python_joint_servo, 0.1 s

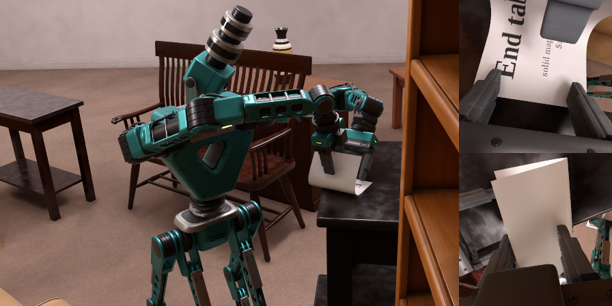R joints 118 -15 -104 53 -42 78 -138, 426 188 1110, -11 29 -95, 34 -89 -31, 52. L joints 55 82 -44 116 -62 66 -40, 408 253 1054, 25 -65 -72, -93 -36 0, 80. Torso joints 194. Camera 1497 -751 1751, -80 46 -39, 52 85 -8
right.servo_j([2.062, -0.255, -1.821, 0.925, -0.735, 1.363, -2.407])
right.gripper.move(0.052)
left.servo_j([0.955, 1.437, -0.765, 2.031, -1.084, 1.160, -0.691])
left.gripper.move(0.080)
torso.move(0.194)

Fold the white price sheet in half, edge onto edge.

right.servo_j([2.045, -0.272, -1.805, 0.912, -0.730, 1.334, -2.402])
right.gripper.move(0.059)
left.servo_j([0.951, 1.436, -0.769, 2.031, -1.087, 1.160, -0.691])
